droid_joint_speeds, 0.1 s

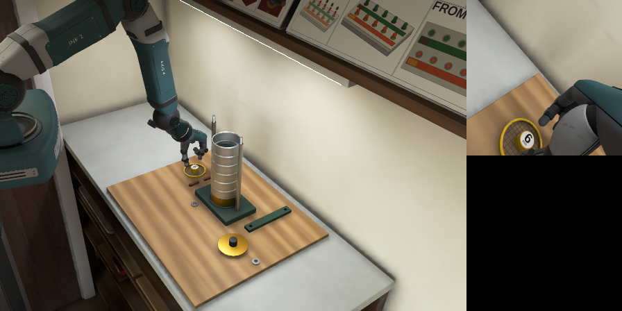R joints -27 64 107 -28 0, 525 251 62, 0 0 -100, 89 45 0, 26, tips 16 15 124, 16 69 125, 6 44 74. Torso joints 876. Base. Camera 242 -935 928, 27 77 -57, 95 -31 3

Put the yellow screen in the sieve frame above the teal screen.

[0.00, 0.16, -0.11, -0.04, 0.00, 0.77, 0.000, 0.000, 0.000, 0.000, 0.000, 0.000, 0.000, 0.000, 0.000, 0.000, 0.000, 0.000, 0.00]
